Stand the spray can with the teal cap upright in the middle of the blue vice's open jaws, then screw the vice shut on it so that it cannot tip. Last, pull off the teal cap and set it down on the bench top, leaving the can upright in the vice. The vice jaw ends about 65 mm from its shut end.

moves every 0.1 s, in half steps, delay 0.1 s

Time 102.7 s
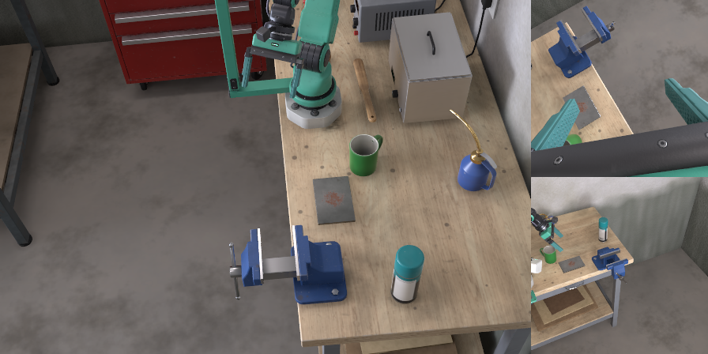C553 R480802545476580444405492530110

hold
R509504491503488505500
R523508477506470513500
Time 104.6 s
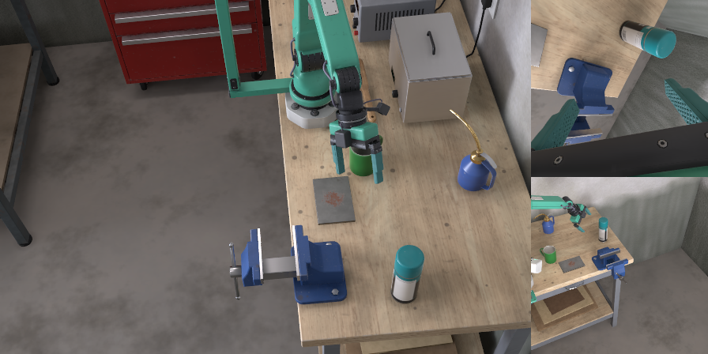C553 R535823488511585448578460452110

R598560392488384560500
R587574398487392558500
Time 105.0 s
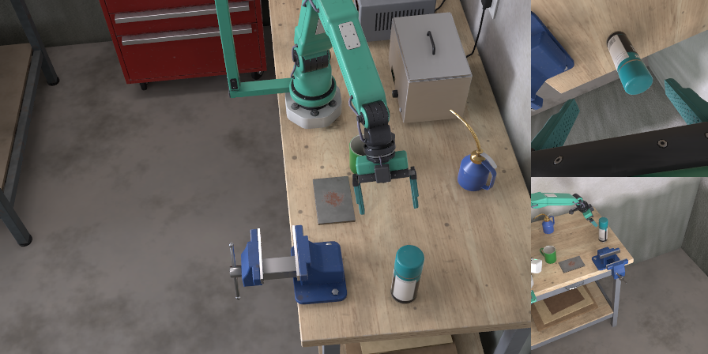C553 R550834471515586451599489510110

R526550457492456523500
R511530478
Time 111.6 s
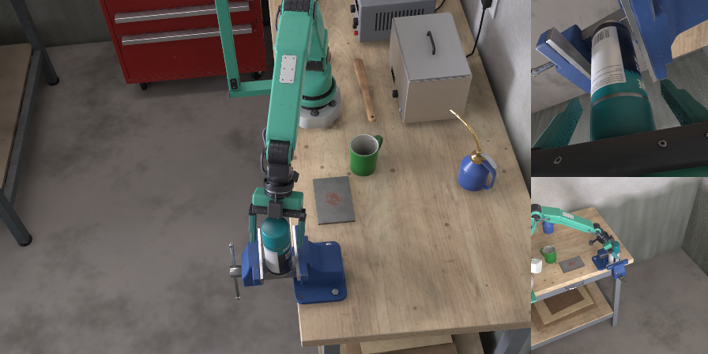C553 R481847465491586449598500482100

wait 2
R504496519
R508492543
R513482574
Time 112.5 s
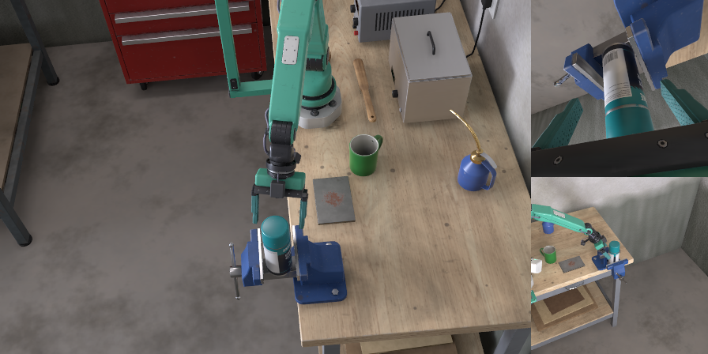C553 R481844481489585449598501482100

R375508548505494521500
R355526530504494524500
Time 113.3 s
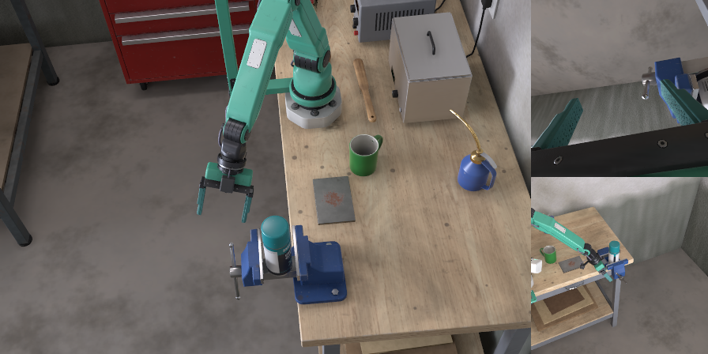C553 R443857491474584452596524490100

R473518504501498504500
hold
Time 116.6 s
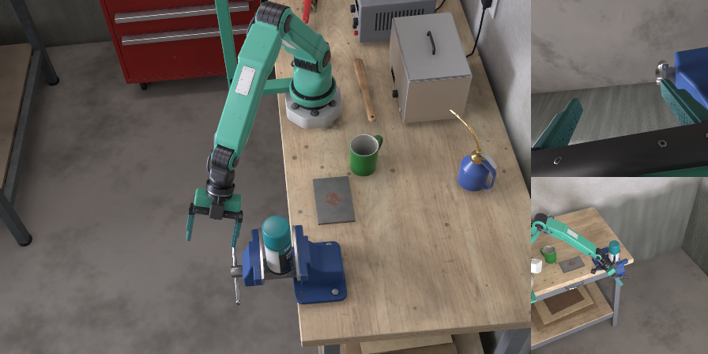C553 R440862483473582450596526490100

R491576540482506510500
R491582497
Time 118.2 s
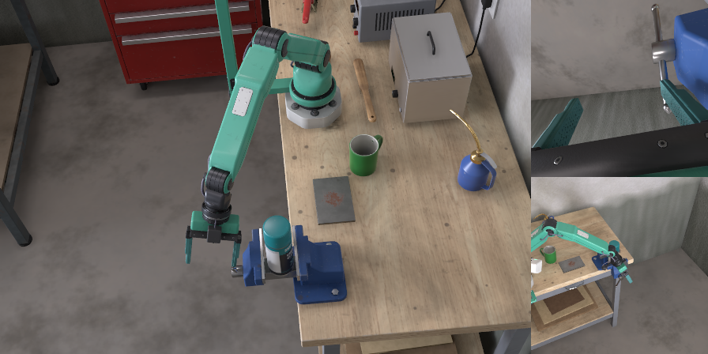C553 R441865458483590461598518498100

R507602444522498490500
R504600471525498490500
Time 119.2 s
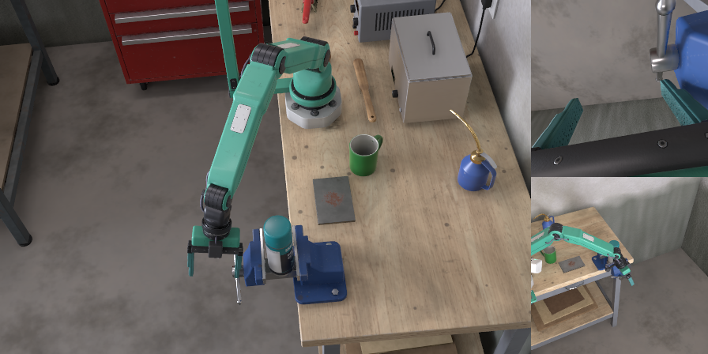C553 R441868462483591462598518498100

R495458623476508514500
R496482634474508516500
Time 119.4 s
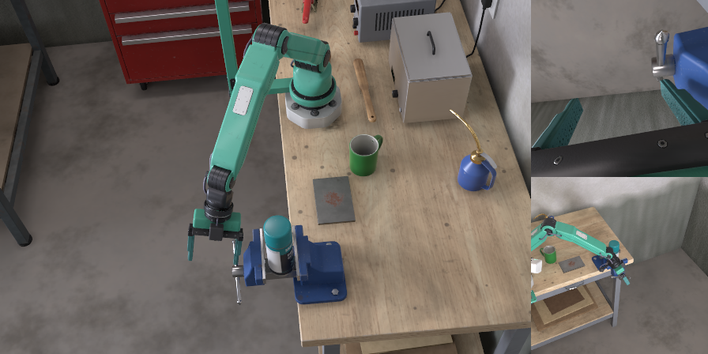C553 R441863471479587456598521495100

R497514624476510514500
R493550595478510513500
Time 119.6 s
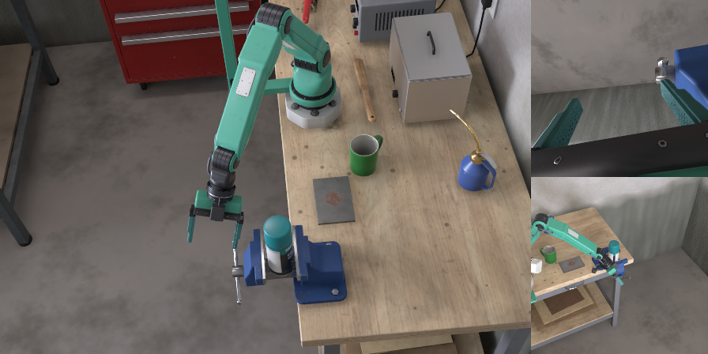C553 R440862482474583450596525491100

R491572550481508511500
R491580504487504506500
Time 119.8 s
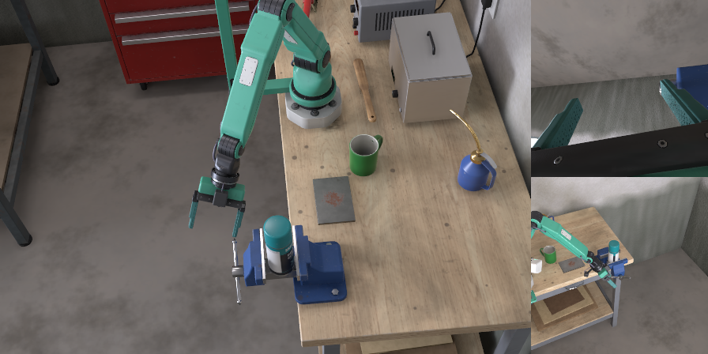C553 R440866489470578446595528487100

R493568476
R496538466497500500500
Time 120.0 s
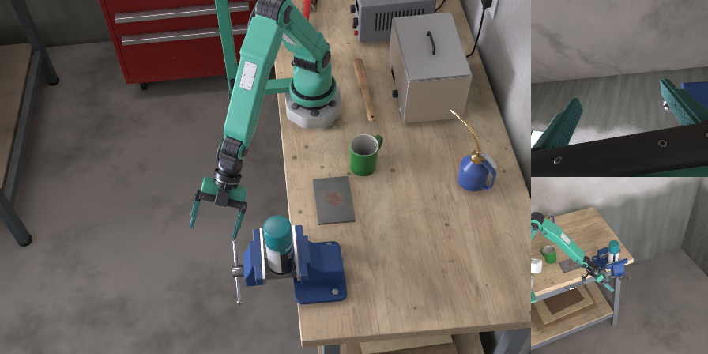C553 R439872489468576443595529485100

R499506471
R502480482
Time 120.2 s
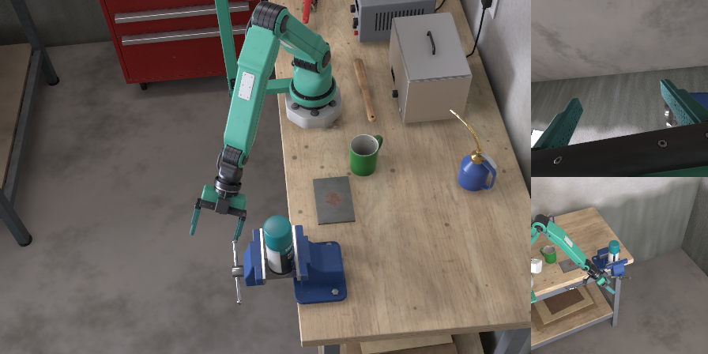C553 R439875486468575442595529485100

R503462483505498497500
R505442472517494493500
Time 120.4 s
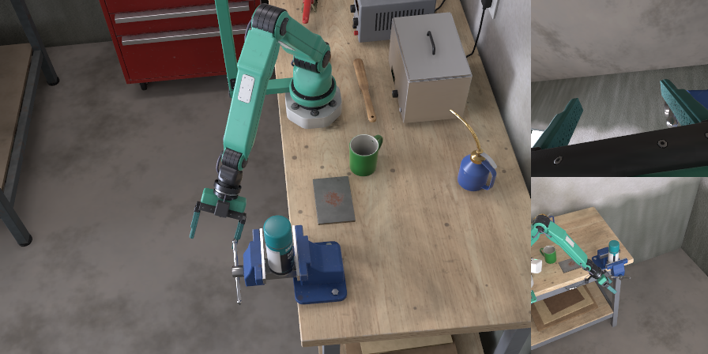C553 R439874485468575442595528485100

R507432454524492488500
R510430430521492488500
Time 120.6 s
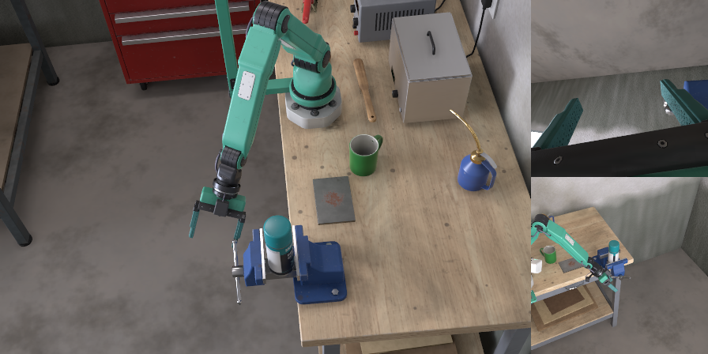C553 R439870483471579446596527488100

R514444408518494487500
R514470390518494487500
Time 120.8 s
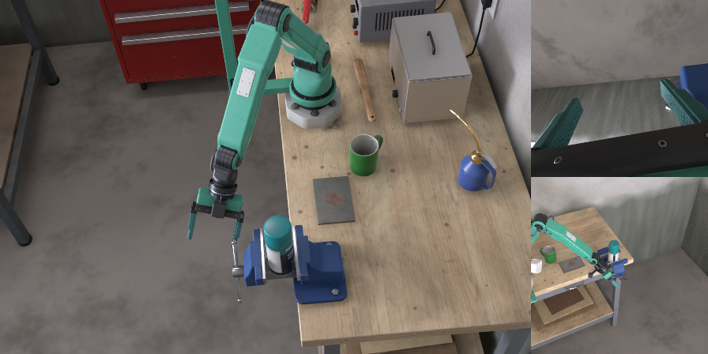C553 R440864478475583451597525492100

R512500382518494487500
R511534383519494489500
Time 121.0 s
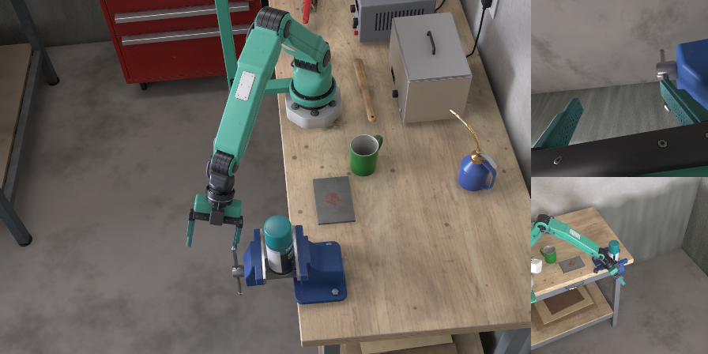C553 R441861469479587455598522495099

R509562394519496489500
R508584414519496489500
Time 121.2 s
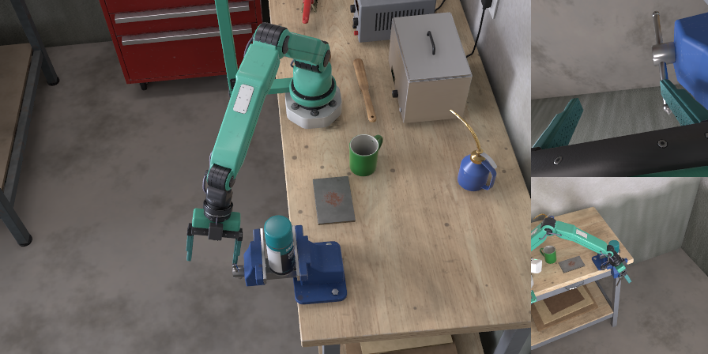C553 R441864460482590460598519498100

R506592435518498490500
R505588458514498492500
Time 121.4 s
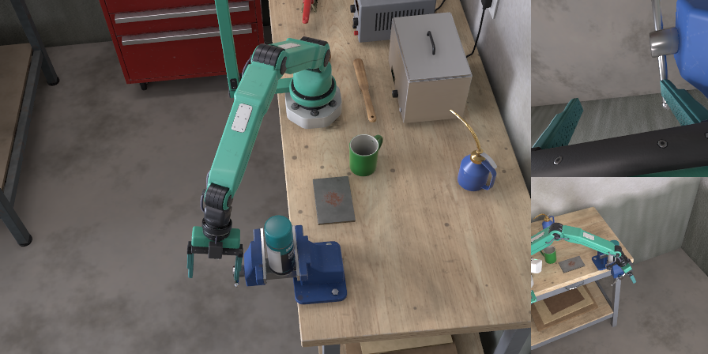C553 R442870453485593465599516501100

R503574476511500495500
R499550488
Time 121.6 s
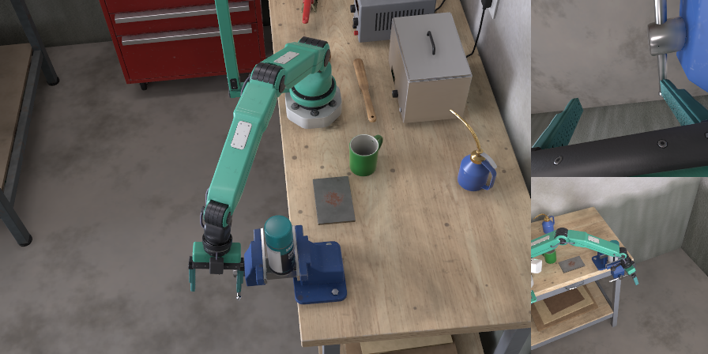C553 R443877450488595470599513502100

hold
hold
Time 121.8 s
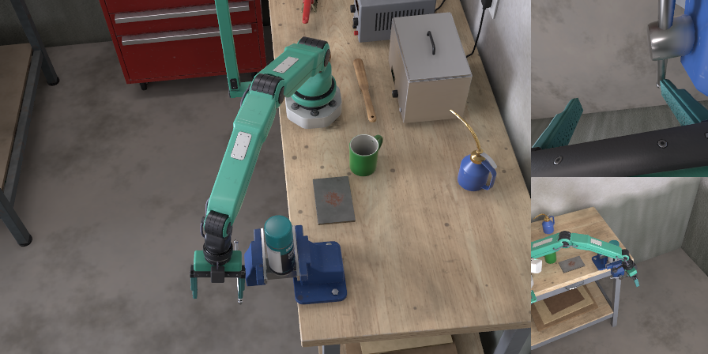C553 R443881449489595472599513502100

hold
hold
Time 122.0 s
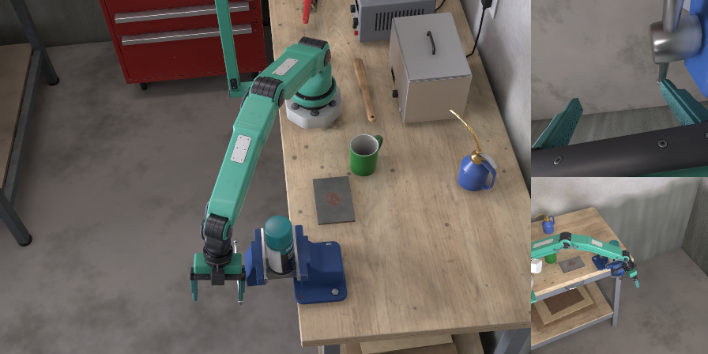C553 R443881449488595472599513502100

R498474518
R498450536498500501500
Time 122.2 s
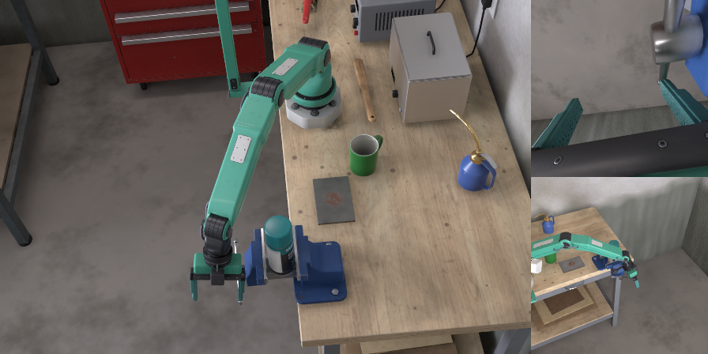C553 R443881449488595471599513502100

R496434554493502505500
R497436566486502508500
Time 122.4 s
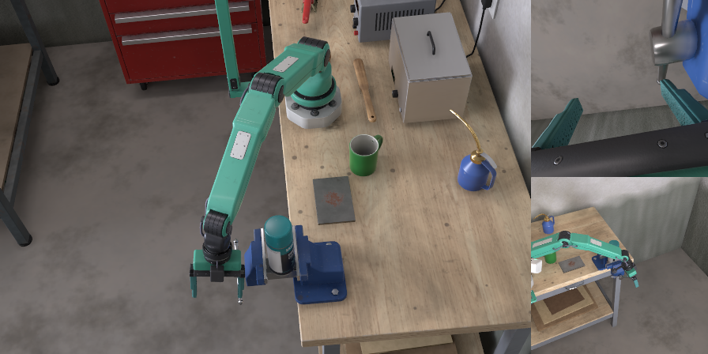C553 R442877452488595471599513502100

R497438576480504509500
R496442586476504512500
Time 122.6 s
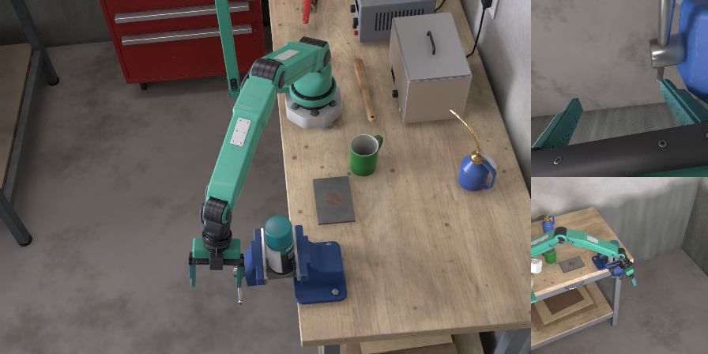C553 R442872457486593467599515500100

R497444600476506512500
R497448614476506514500
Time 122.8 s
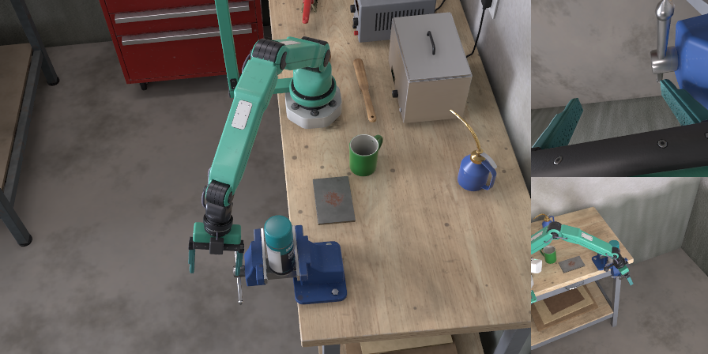C553 R442867464482590461598518498100

R496466627476508514500
R496492634474510516500
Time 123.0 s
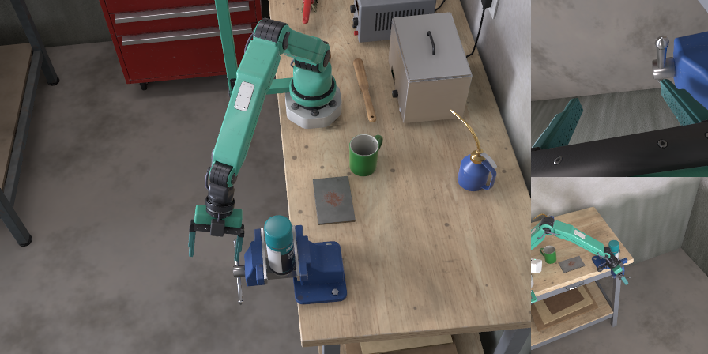C553 R441863473478586455597522495100

R496530613476510514500
R492562579478508513500
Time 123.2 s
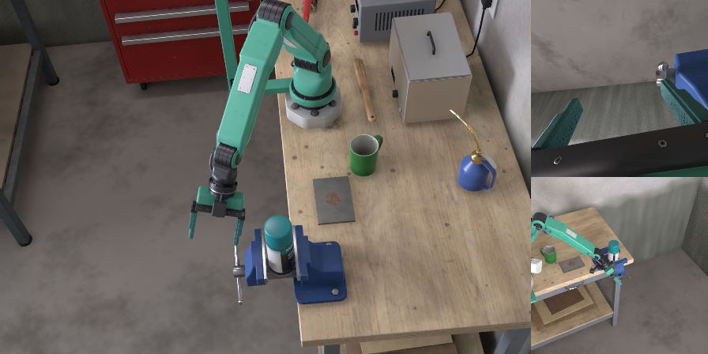C553 R441862484473582449596526490100

R492578530484506509500
R490578490
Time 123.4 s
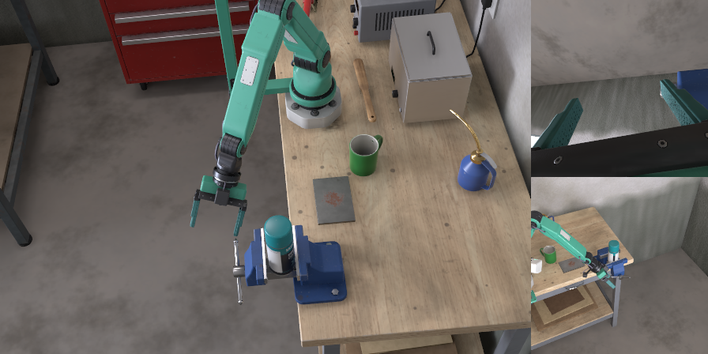C553 R440867490469577445595528486100

R494556470496500501500
R498526465
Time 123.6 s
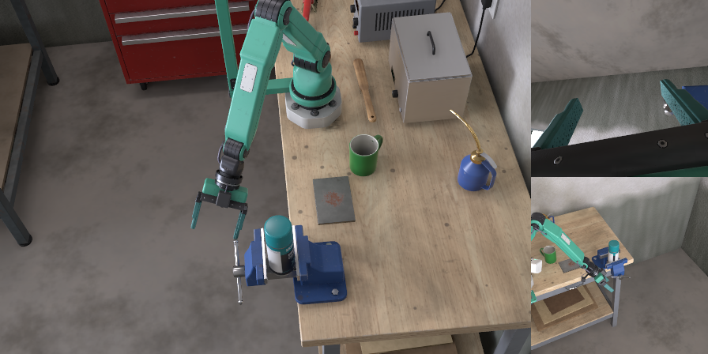C553 R440874489468576443595529485100

R500494476499500498500
R501472484
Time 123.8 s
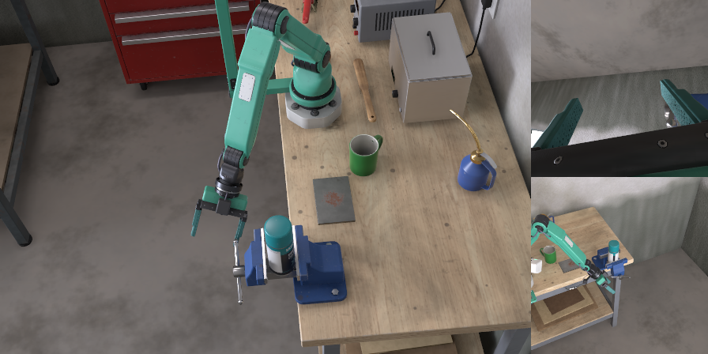C553 R439876486468575442595528485100

R503452481509498496500
R506436467520494491500
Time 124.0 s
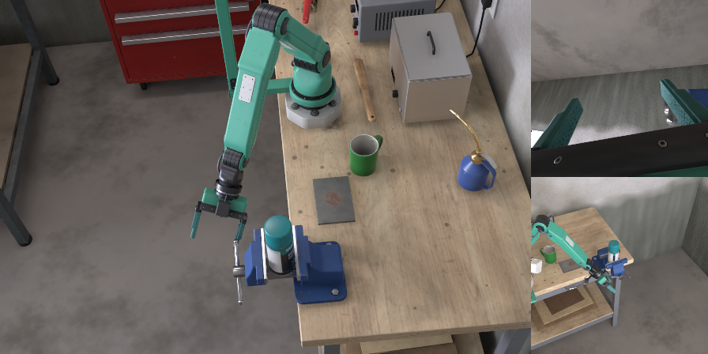C553 R440873485469576442595528485100

R509430443524492488500
R512432419521492488500
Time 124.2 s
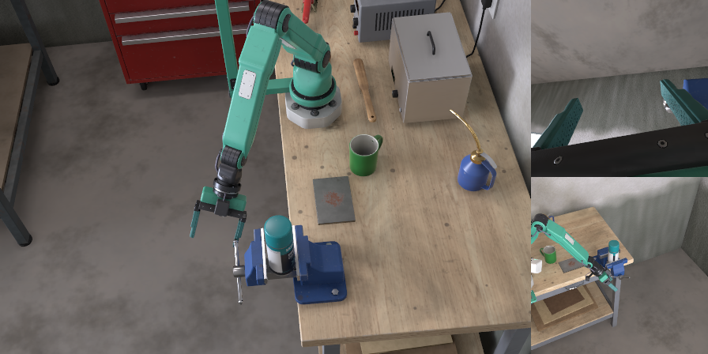C553 R440868482472580447596526489100

R513456396520492486500
R512484382520494486500
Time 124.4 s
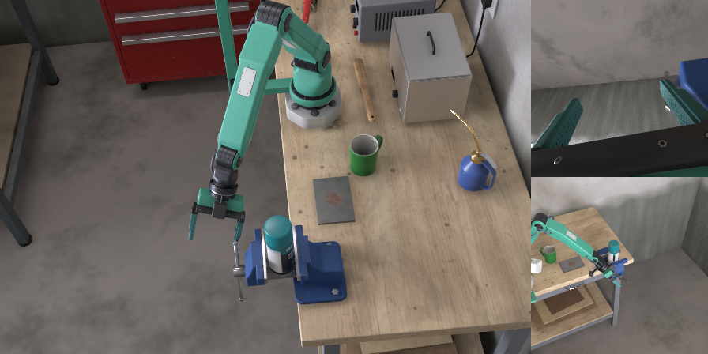C553 R441863476476584451597524493100

R510520378520494486500
R510552385519496489500
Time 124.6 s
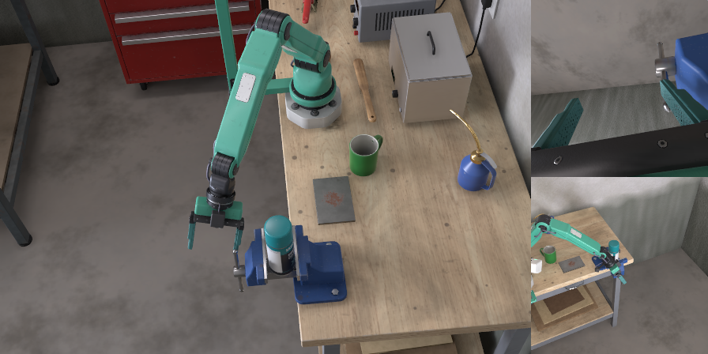C553 R442861466480588456598521496099

R508580404519496489500
R508596424520496491500
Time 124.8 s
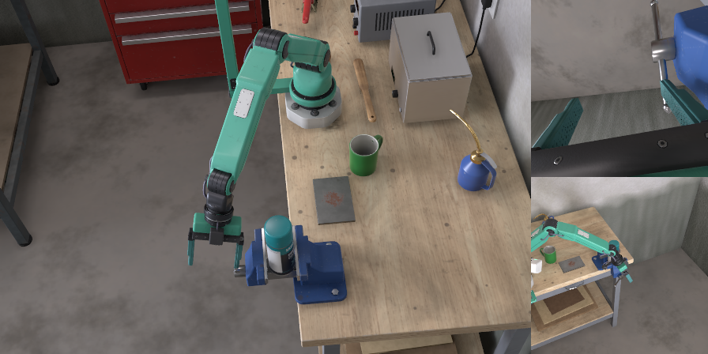C553 R442865458483591461598517499099

R504600451522496490500
R502594474525498490500
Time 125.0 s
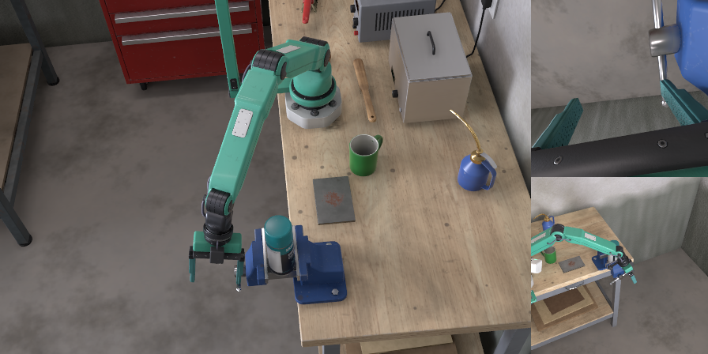C553 R443873452487594467599515501100

R498548501514500495500
R497486524500502500500
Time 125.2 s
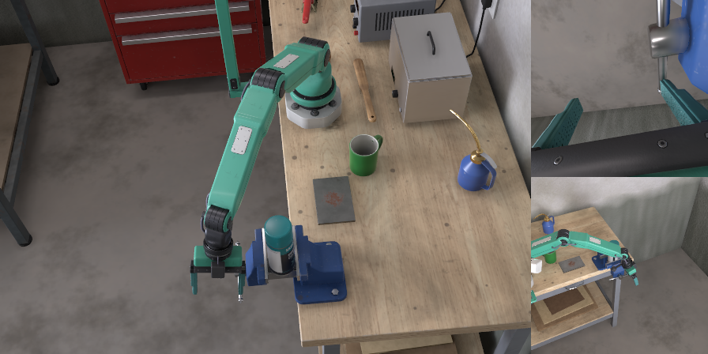C553 R443879450490596474599512503100

R495440545485504506500
R495426562480504509500
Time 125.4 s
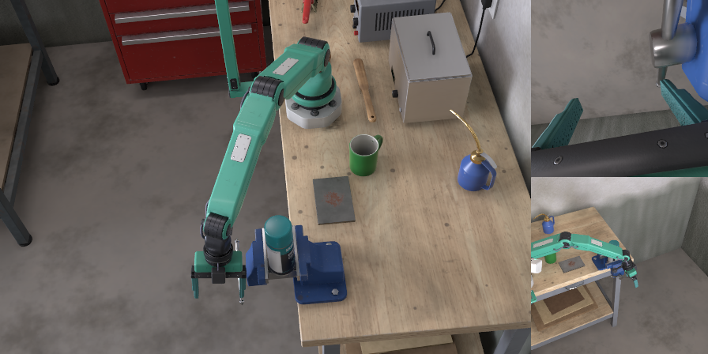C553 R443878452489596473599512503100

R497434576476504512500
R496440586476504512500
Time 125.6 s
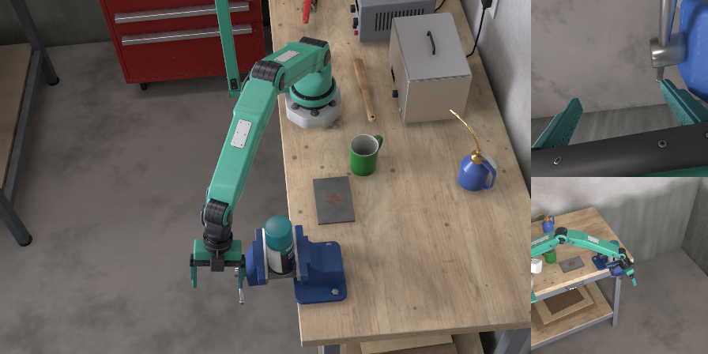C553 R443872457486594468599515501100

R497444600475506513500
R496446613475506513500
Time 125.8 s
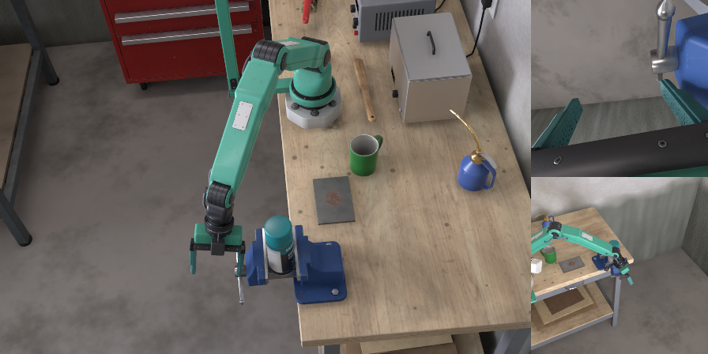C553 R442867464483590461598518498100

R496464627476508514500
R496488634476510514500
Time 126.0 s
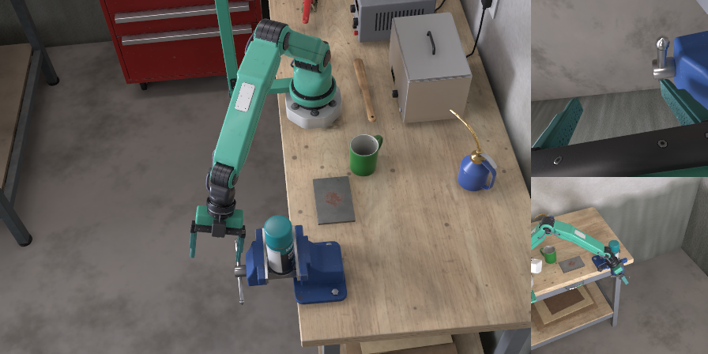C553 R442863473478587455597522495100

R495526616476510514500
R492560583478510513500
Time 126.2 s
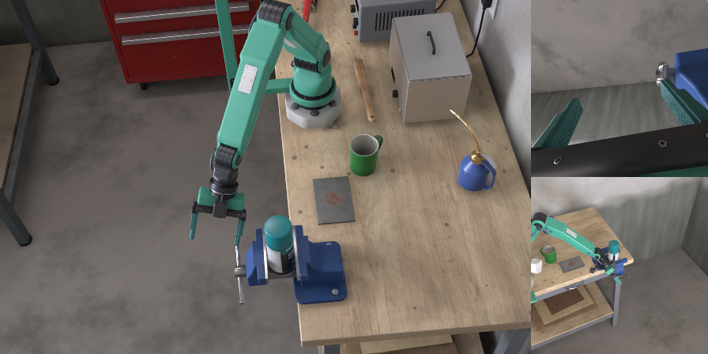C553 R442862483474582449596525491100

R492578535482506510500
R491580494
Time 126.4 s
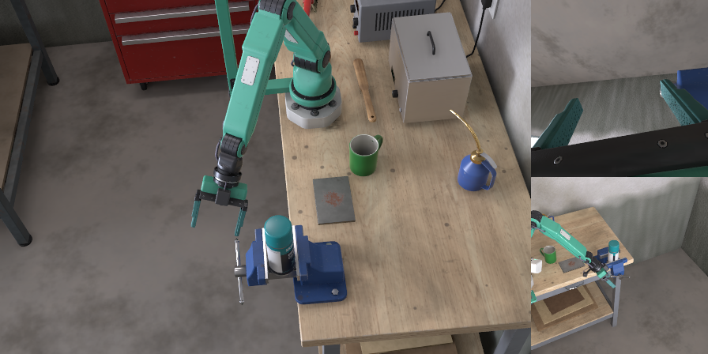C553 R441867490470578445595528486100

R494558470496500501500
R498528465
